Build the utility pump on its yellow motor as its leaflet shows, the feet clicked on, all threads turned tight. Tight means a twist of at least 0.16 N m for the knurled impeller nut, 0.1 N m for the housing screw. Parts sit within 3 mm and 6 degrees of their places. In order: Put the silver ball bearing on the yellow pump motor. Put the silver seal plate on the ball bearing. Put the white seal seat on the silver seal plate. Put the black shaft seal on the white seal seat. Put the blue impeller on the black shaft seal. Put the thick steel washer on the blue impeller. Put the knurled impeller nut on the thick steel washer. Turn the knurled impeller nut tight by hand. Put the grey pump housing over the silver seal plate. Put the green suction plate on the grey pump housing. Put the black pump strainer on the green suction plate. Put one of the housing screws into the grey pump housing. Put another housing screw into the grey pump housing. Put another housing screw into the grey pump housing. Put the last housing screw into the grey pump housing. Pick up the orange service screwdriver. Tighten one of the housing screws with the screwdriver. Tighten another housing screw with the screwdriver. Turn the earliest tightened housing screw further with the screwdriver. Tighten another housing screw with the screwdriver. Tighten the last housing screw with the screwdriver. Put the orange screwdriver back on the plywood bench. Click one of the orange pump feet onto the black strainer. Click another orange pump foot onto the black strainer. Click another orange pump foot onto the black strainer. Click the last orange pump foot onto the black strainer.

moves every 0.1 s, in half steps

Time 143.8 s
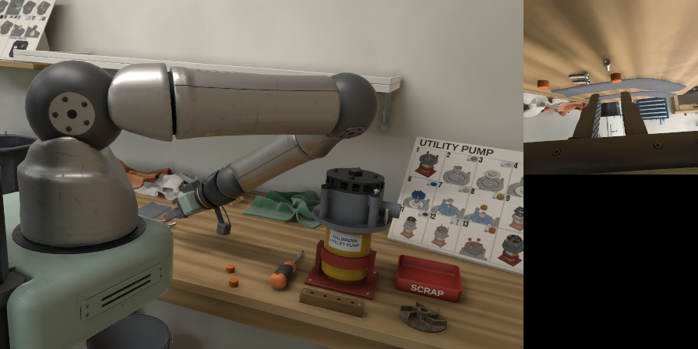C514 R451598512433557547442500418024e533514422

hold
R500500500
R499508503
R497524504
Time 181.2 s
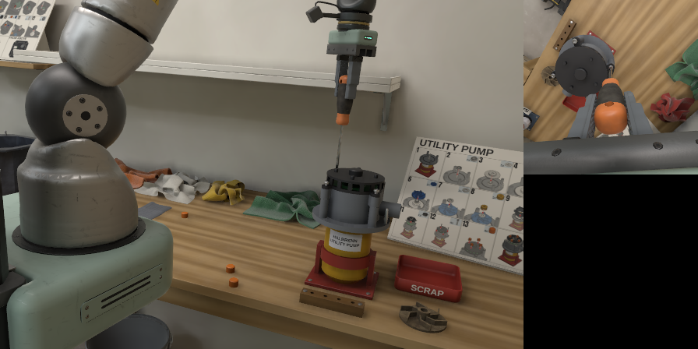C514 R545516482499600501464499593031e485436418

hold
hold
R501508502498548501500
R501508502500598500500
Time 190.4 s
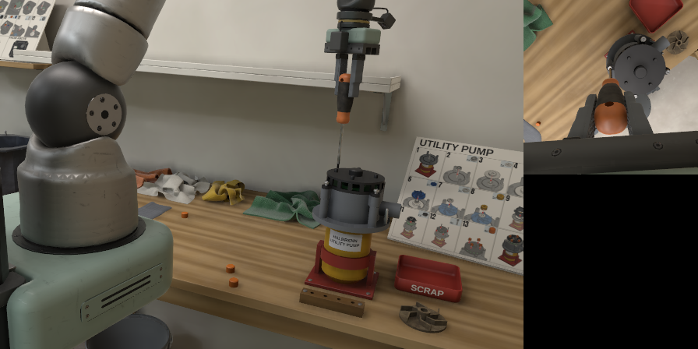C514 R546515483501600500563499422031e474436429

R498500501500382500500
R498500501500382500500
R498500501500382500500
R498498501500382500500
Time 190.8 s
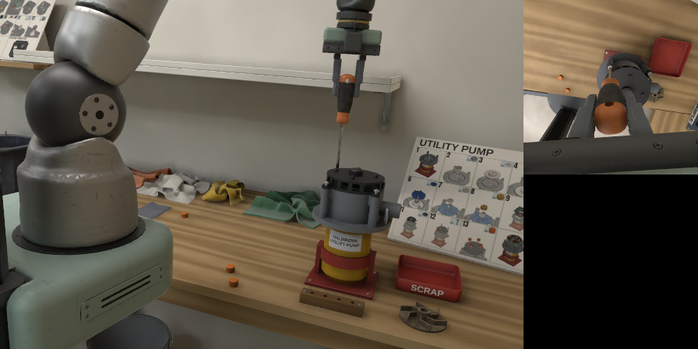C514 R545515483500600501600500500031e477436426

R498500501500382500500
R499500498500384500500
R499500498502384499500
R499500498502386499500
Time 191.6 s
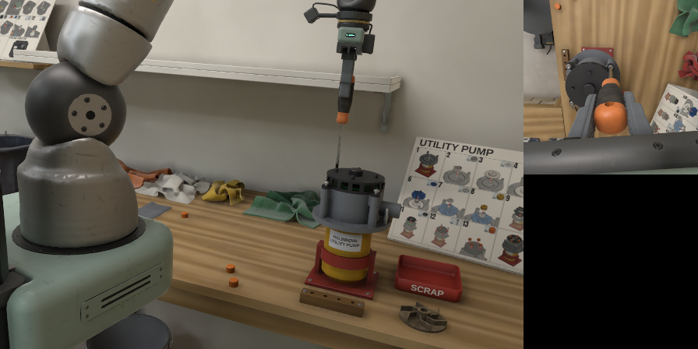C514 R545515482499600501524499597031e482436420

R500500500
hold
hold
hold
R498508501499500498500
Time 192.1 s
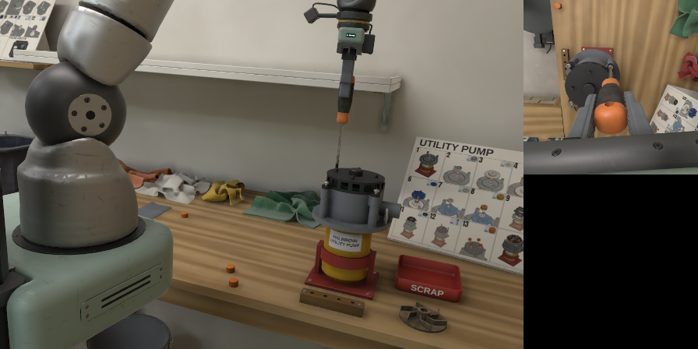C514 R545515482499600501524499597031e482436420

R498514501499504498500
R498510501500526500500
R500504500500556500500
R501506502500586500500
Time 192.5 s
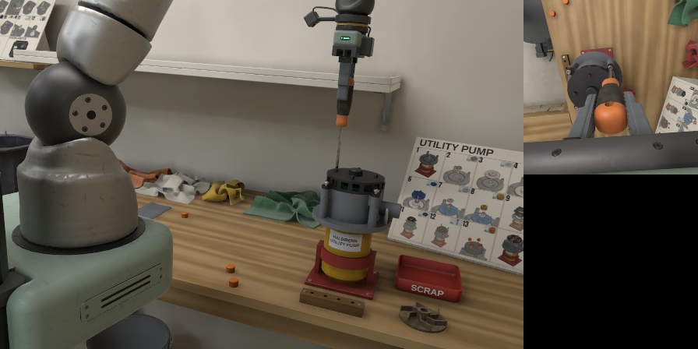C514 R545516482500600501543499590031e481436421

R501506502500608500500
R502506504500616500500
R504506503500618500500
R503506501500620500500
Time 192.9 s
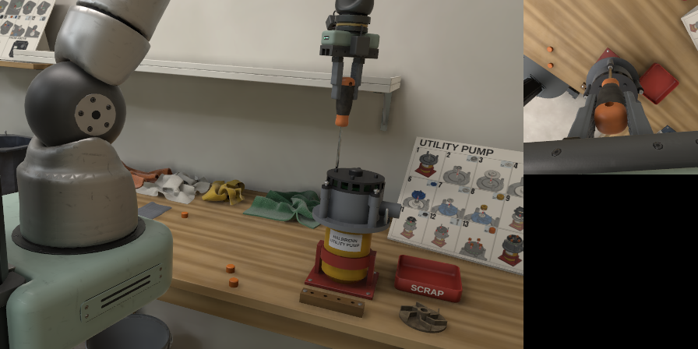C514 R545516483500600501596499528031e479436424

R503506501502620499500
R503506501502620499500e482502523
R503506501500620500500
R503506501499618498500
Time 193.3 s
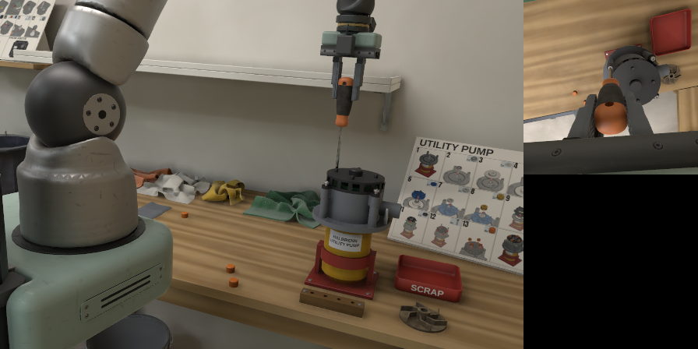C514 R545516483500600500582500443031e476437429

R502506499499618498500
R504506498501620497500
R504506498499620498500
R503506496499620498500
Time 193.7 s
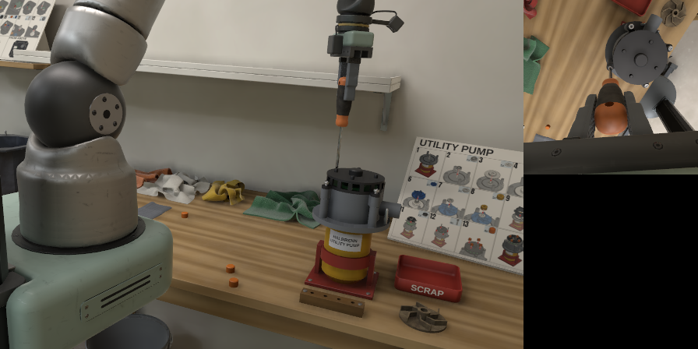C514 R545516482500600500507500400031e473437432

R501506497499620498500
R501506497499620498500
R501506497499618498500
R499506498499620498500
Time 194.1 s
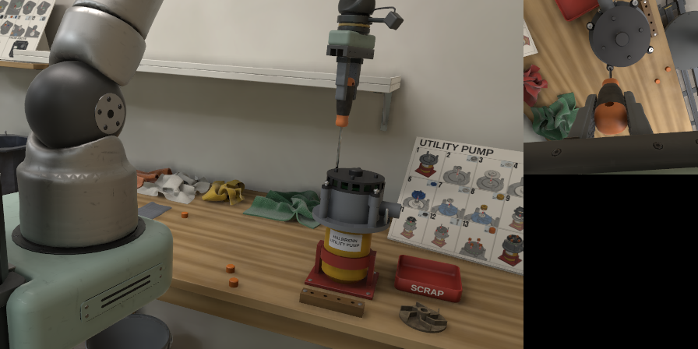C514 R545516482499600500427500432031e470438436

R499506498497620499500
R500506500497620499500
R499504498497612499500
R499494498499570498500
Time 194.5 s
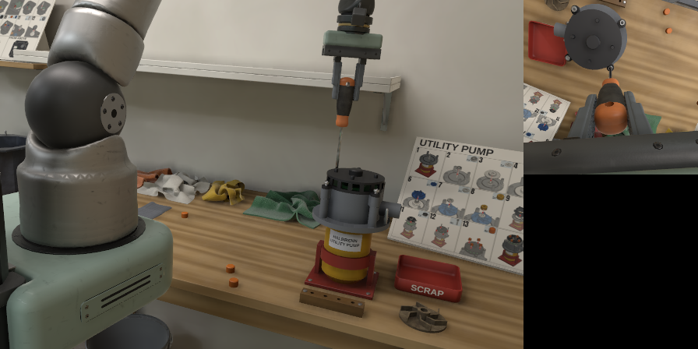C514 R545517482499600500401499513031e467440441

R499486498497516499500
R502486499497454499500
R503494501500406500500
R503498501500388500500
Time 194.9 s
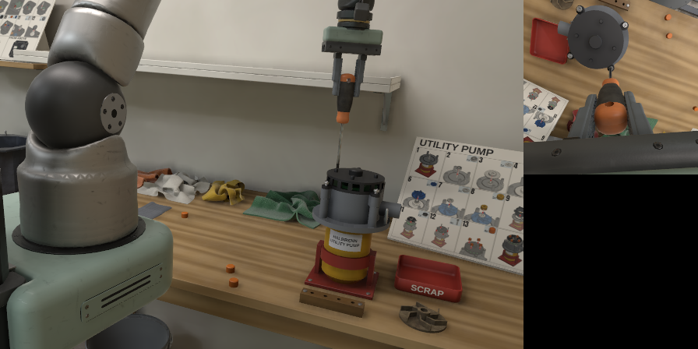C514 R545515482500600499400500498031e468439439

R503500501500384500500
R501500502500382500500e511494486
R501500502500382500500
R499500503500382500500
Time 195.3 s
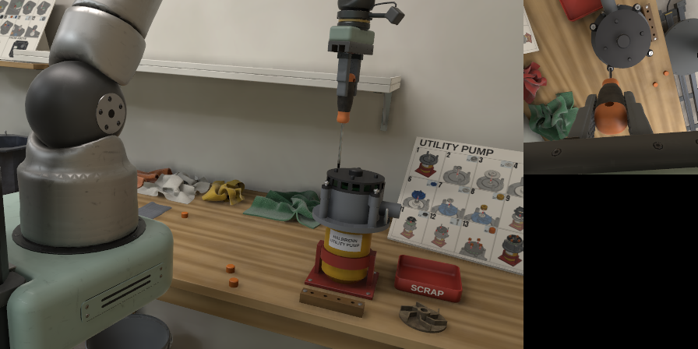C514 R546515482501600499448500415031e470438435

R501500502500384500500
R500500500498384501500
R498500501498382501500
R499500503500382500500
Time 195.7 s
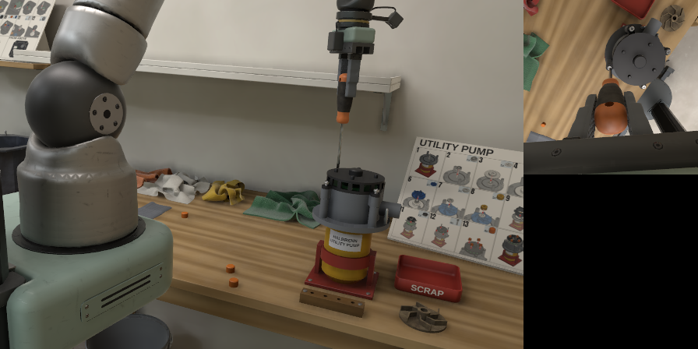C514 R546515482501600499533499406031e473437431

R499500503500382500500
R498500501500382500500
R498500501500382500500
R498500501500382500500
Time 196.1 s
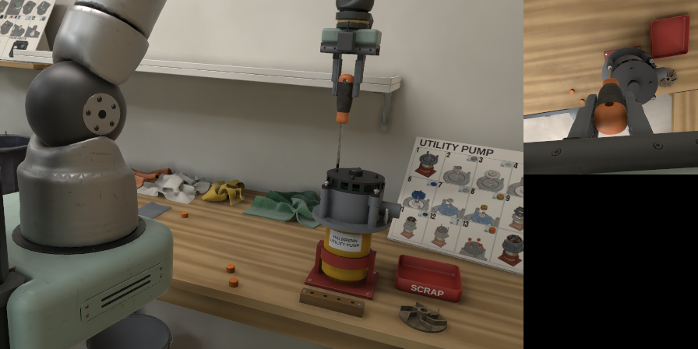C514 R545515483501600501595499467031e476436427

R498500501500384500500
R497500499500384500500
R498500496500382500500
R499500498500382500500
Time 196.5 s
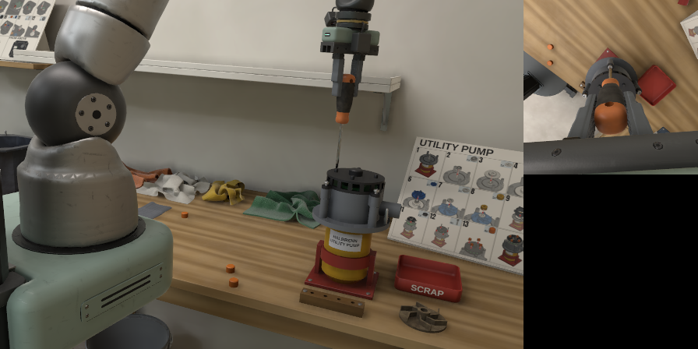C514 R545515483500600501585499553031e479435423

R499500498499386498500
R499500498499404498500
R499500498500428500500
R500500500500462500500
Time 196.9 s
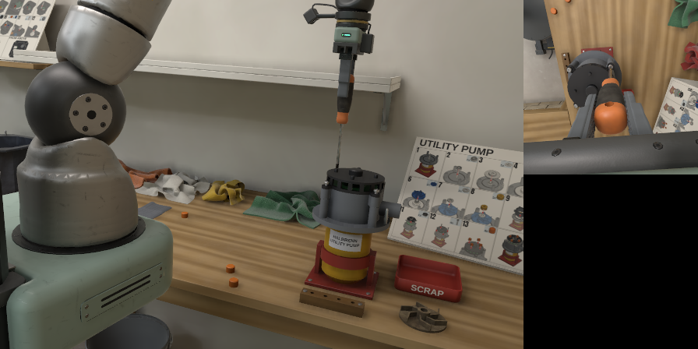C514 R545515482500600501529499596031e481435421

R500500500500488500500
hold
hold
R500508500
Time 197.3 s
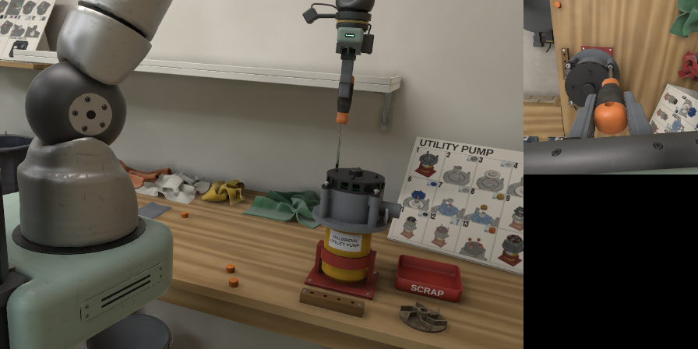C514 R545515482500600501524499597031e481435420

R500516500498504501500
R501512502498526501500
R501506502500556500500
R501506502500586500500
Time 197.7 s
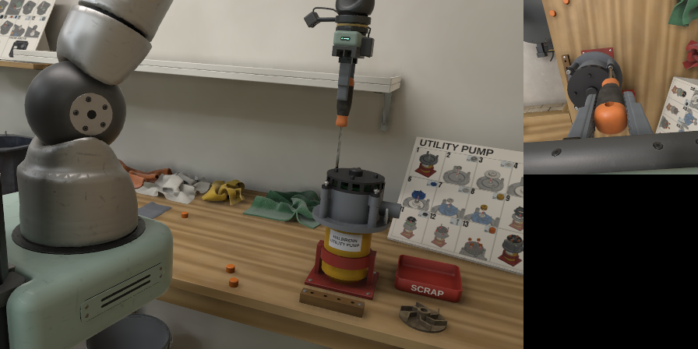C514 R545517483500600501543499590031e481436422

R501506502500608500500
R501506502500616500500
R503506501500620500500
R503506501500620500500
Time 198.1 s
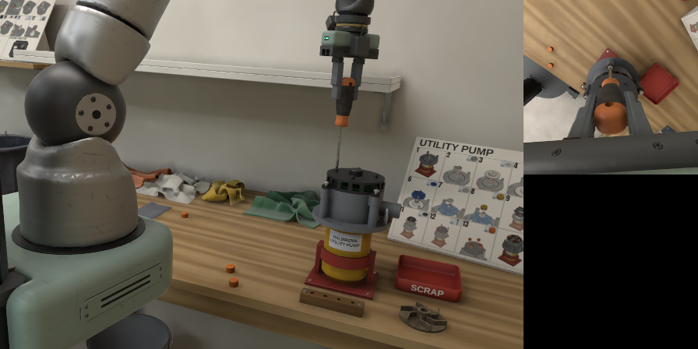C514 R545517483500600501596500528031e479436425

R503506501500620500500e483504524
R503506501500620500500
R503506501499620498500
R502506499499620498500
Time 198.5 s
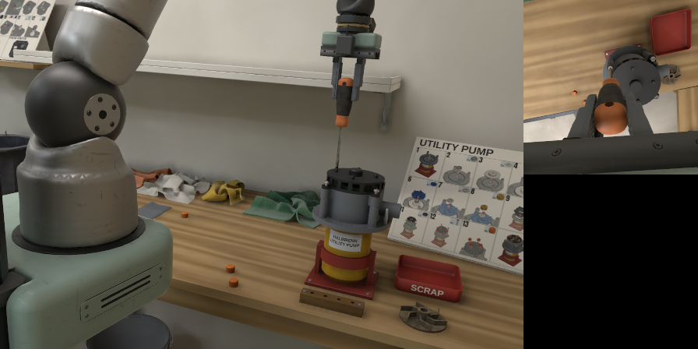C514 R545517483500600500588500452031e476437429

R504506498500620500500
R504506498500618500500
R502506499499620498500
R501506497497620499500
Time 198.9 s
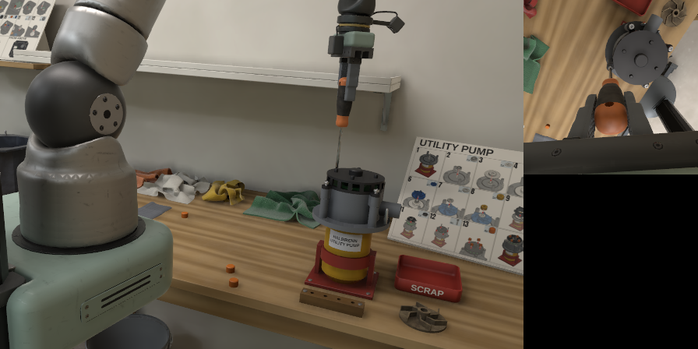C514 R546517482500600500507500400031e473438433

R501506497499620498500
R501506497499620498500
R499506498497618499500
R499506498497618499500
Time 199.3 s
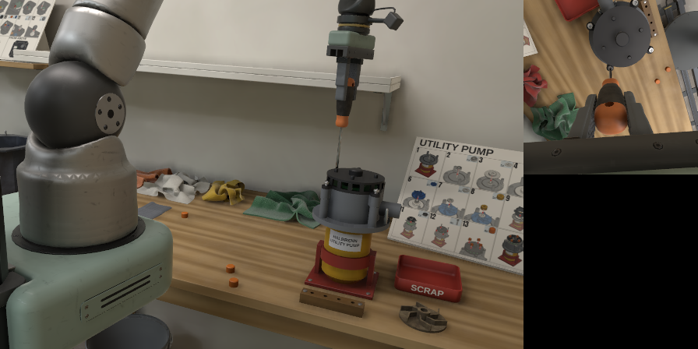C514 R545517482499600500427499432031e470439437

R499506498497620499500
R499506498498620501500
R499504498498612501500e482514530
R497496499497570499500
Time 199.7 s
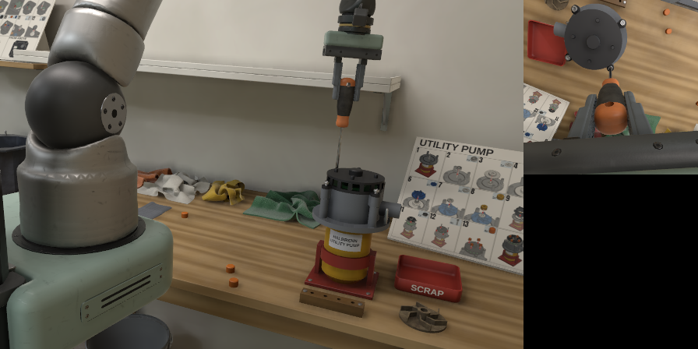C514 R545517482498600501401498512031e467441442

R497486499497518499500
R501486497498456501500
R504494498500408500500
R503498501500386500500
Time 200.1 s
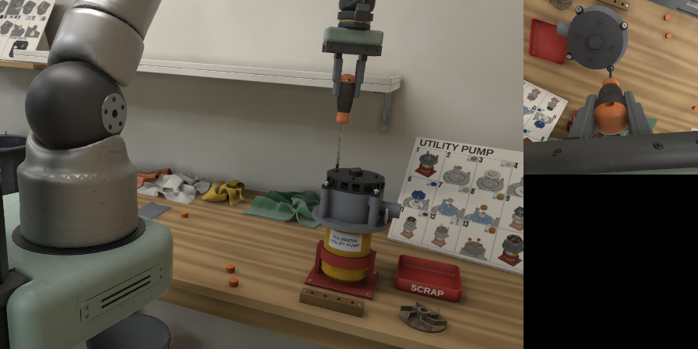C514 R545515482499600499401499487031e467440440

R501498502501382502500
R502500504503384501500
R501502502502384499500
R500500500500382500500
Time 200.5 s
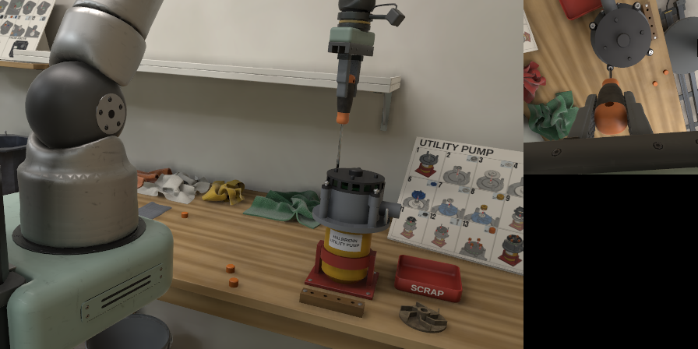C514 R546515482500600499447499415031e470438435

R501498502500382500500
R502500504500382500500
R499500503500382500500
R498500501500382500500
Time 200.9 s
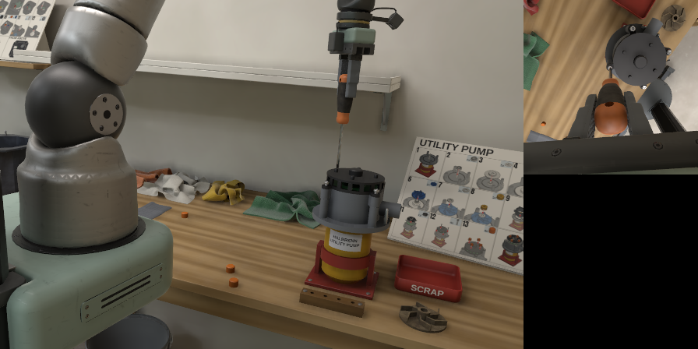C514 R546515483501600500534499406031e474437431

R500500500500384500500
R498500501500384500500
R498500501500382500500
R498500501500382500500
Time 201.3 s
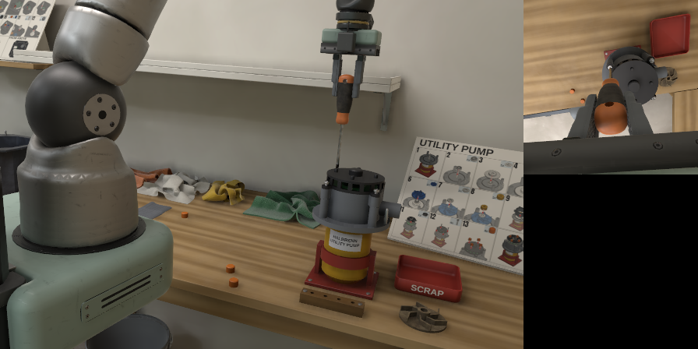C514 R545515483501600500594499467031e476436427

R498500501500382500500
R498500501500382500500
R497500499500382500500
R499500498500382500500
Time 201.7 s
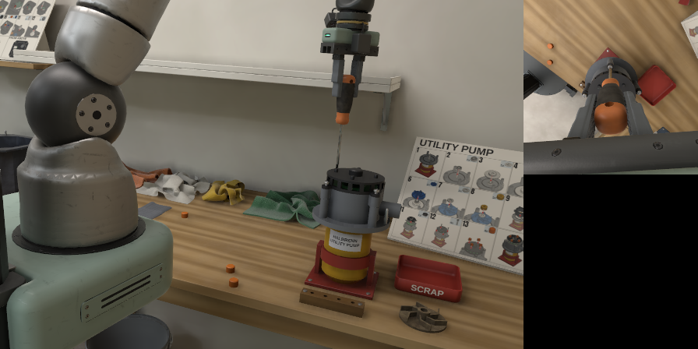C514 R545515483500600501585499553031e479436424

R499500498500386500500
R499500498500406500500
R499500498500430500500
R499500498501462502500
